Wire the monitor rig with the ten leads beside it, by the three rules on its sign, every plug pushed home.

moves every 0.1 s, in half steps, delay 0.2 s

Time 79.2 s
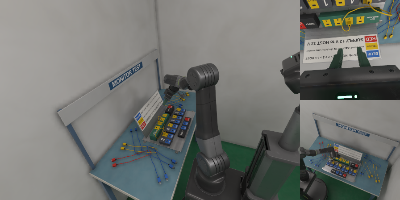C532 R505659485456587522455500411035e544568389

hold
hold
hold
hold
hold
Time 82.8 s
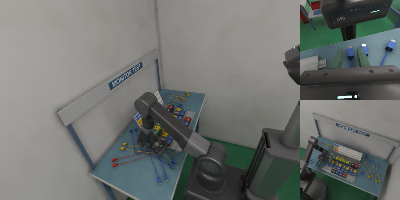C532 R508724404568550446438500422035e478607409

R502508496
R502502499
hold
R502498499500498500465
hold
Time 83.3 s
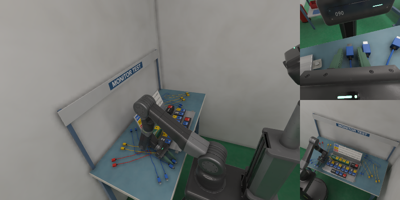C532 R510730402568550446438500421035e476611411

hold
hold
hold
hold
hold
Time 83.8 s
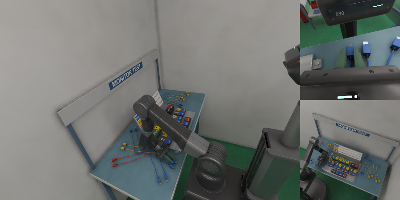C532 R510730402569550447439500421017e476611410

hold
hold
R502500499
R503500500
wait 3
R502482499
R500460497
R496422498
R490392497498502501500
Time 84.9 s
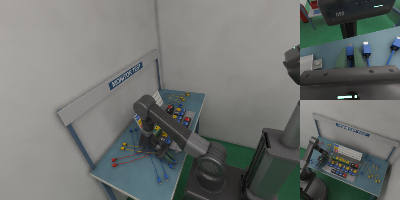C532 R510730402569550447439500421017e476610410

R481376494496504508500
R473372490493506515500
R461372486492508523500
R450376484491510529500
R441380483490510534500
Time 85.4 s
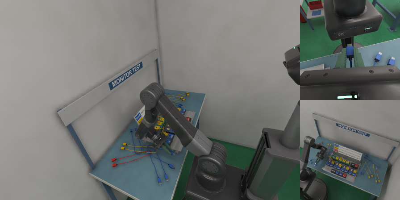C532 R506702401564553445437495422017e491587400

R433382481490510539500
R426386481493512542500
R422388479497512544500
R420388480501512546500
R421388482503510547500
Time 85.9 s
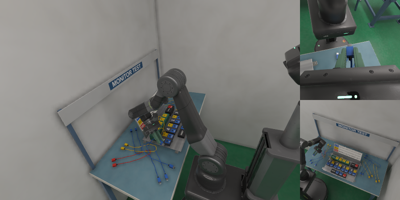C532 R492673398543564437436472428017e514568386

R425386484508510546500
R429384486509510545500
R436380486513508542500
R444378490518508539500
R454380493520508535500
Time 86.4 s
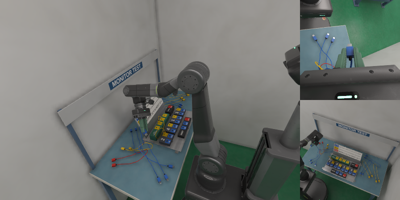C532 R469640393504578438448449432017e533560373

R463388496519506531500
R474402498516506523500
R483418500514504517500
R490434500512504514500
R493446500510502510500
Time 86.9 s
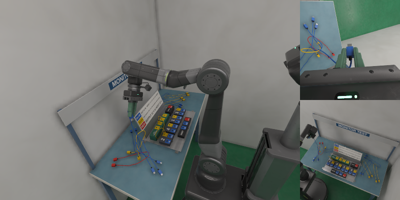C532 R458613392478584451459446426017e547557364

R496458501507502507500
R498468501505502504500
R500474500503502505500
R500476500503500505500
R500480500504500502500
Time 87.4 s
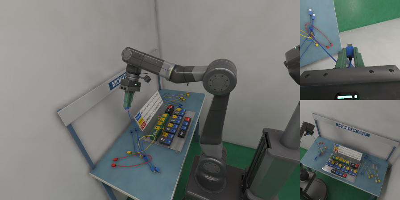C532 R455597392468586460462450423017e550557362

R500486500503500500500
R500494500501500502500
hold
hold
R503516505504502502500
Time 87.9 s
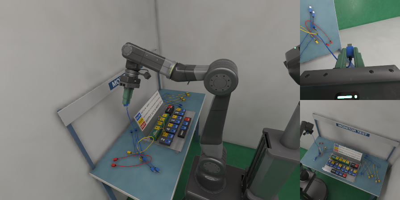C532 R455593392466586462463451421017e551557362

R509540509506502505500
R519574521513502508500
R530602535517504510500
R546612551522506511500
R561610562524506510500
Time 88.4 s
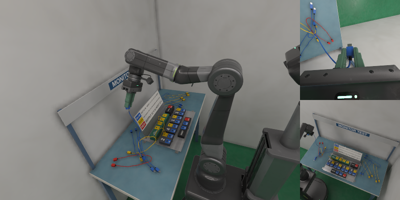C532 R457601394463587467464453420017e555557360

R571602570523506508500
R575596575523506506500
R578592577525506504500
R583590576524504503500
R583592573523506501500
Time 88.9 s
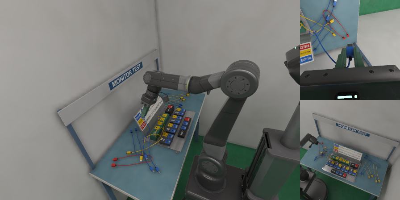C532 R473630411454587486463466413017e563557354

R583596569522506499500
R580600566520506498500
R576604564522506497500
R567612558522506497500
R556620551521506495500
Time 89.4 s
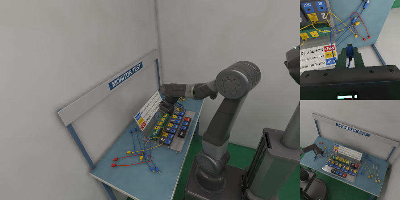C532 R494655429452587505460483410017e559557354

R534628542517506496500
R513634532511504495500
R493634522505502497500
R482624515
R482606510
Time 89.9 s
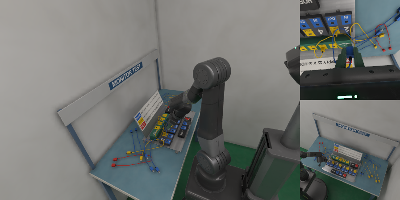C532 R506684441454587520456498410017e545559378

R489586505
R494556502
R497532500
R499516498
R500510497
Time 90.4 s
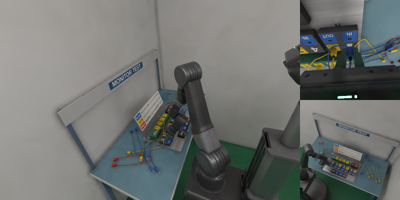C532 R503713444456587522455499411017e533571408

hold
hold
hold
hold
R499498498
R498498497
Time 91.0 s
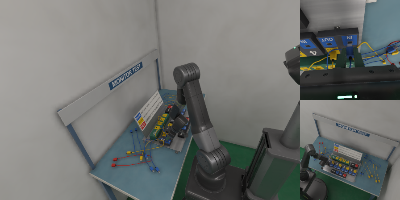C532 R503716444455587522455499411017e532573412

hold
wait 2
R500502497
R500506497
R499508498
R499510498
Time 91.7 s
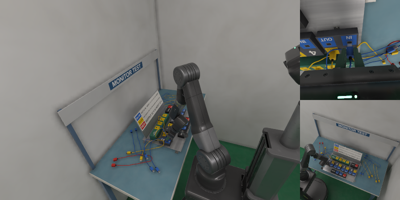C532 R503716444455587522455499411017e532573412

R500512497
R502514499
hold
hold
hold
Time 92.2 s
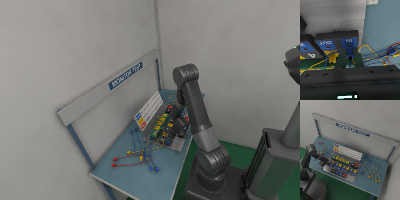C532 R503719444455587522455499411017e532575415

R500510497
R500518497
R500524497
R500528497
R500524497
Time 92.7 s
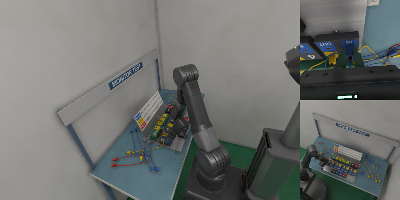C532 R503720444455586522455499411017e532576417

hold
hold
R500514497
R500508497
R500502497
R500498497499502498515
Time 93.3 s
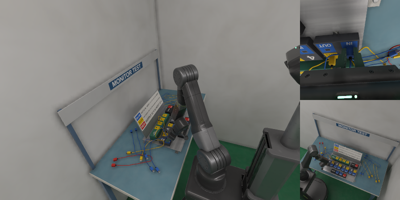C532 R503721444454586523455500411017e532577419

hold
R500498497499500498500
hold
hold
hold
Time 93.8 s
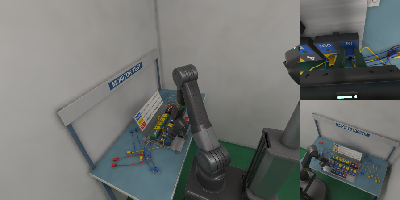C532 R503721444455587522455500411023e532577418

hold
hold
R507488495500500500503
R511474492
R521450485
R527434479499500498500
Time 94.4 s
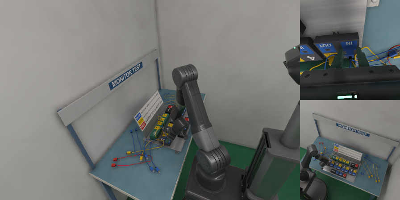C532 R503721444456587522455499411032e532576417

R524444478495502493500
R514468485490504490500
R506482488489504488500
R505482489488506486500
R504482488487506485500
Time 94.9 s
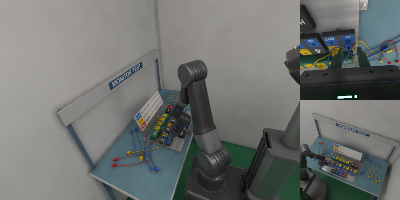C532 R508708440459589519454498411035e536566400

R502482486486506483500
R502480482482508478500
R500478476477510474500
R493478466470514467500
R485478454463516458500
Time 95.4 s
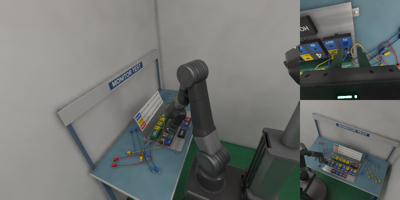C532 R509703436474596508449493414035e534563391

R475478444459518453500
R465480436458518454500
R454486427456518455500
R445492421455518453500
R436504416455518453500
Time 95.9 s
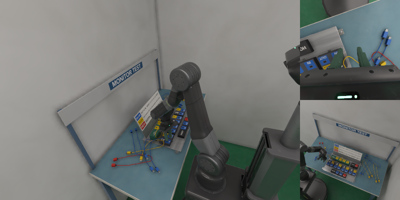C532 R504697424509597477434489426035e525565389

R431516412455518453500
R428536411456518455500
R431556419458518458500
R445578436468514469500
R461590454479510481500
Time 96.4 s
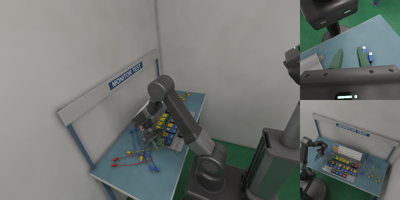C532 R487700403540569440419495441035e497582398

R479578473487506492500
R492558489
R498536497
R500520497
R502508499
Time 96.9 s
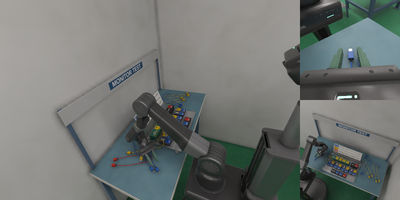C532 R478719393546550426415500447035e476605404

R502502499
hold
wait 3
R503500500
hold
hold
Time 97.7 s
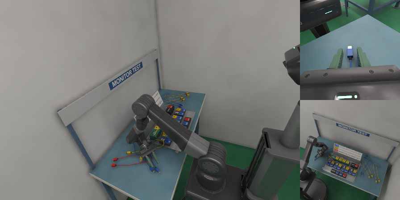C532 R478722392545550426415500447035e475607405

hold
R502498499500500500488
hold
hold
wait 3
R502504496
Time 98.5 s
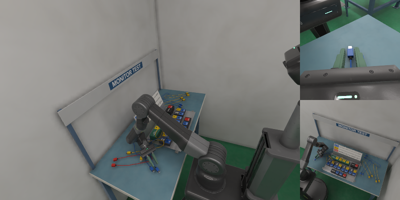C532 R478722393545550426415500447023e475607405

R506512491
R510524486502500499500
R513534484
R511534485
R506524491
R502514496
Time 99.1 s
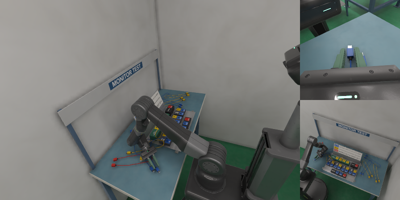C532 R479725391546550427415500447023e473610405

R502514499503502500477
hold
R497512502
hold
hold
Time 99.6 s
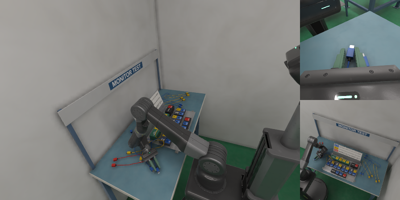C532 R481729389545550426415499448023e472612406

hold
hold
hold
R502482499
R502456499
R502416499
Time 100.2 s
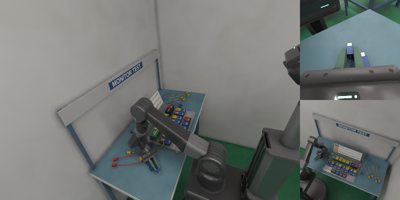C532 R480729389545550426415500448017e472612406

R503386500
R500370503499500508500
R498366504497504520500
R498364504498506528500
R497364507498506536500
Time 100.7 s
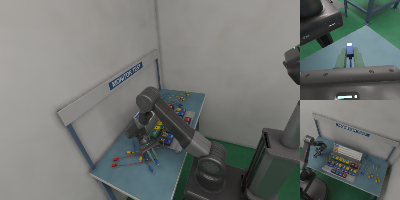C532 R480704389543552426414497448017e483594400

R495364506500506542500
R494366509502506545500
R494366512507506549500
R492366513511506551500
R492366513516506550500
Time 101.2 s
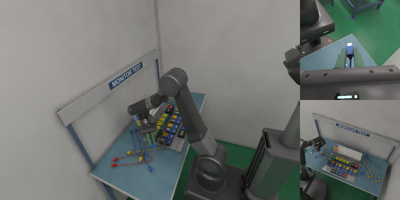C532 R478668392517564425418467453017e514569387

R494368512521506547500
R494368512524504544500
R492368510526502540500
R492372510526502533500
R494378509525502529500
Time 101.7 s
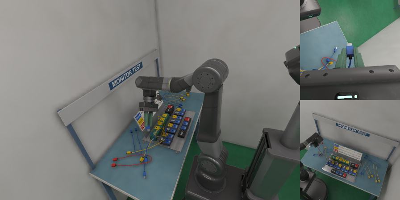C532 R476636395485576437435444449017e544558368

R496394508523502523500
R497410507519500516500
R498428504515500511500
R497444502511500509500
R498458501509500506500
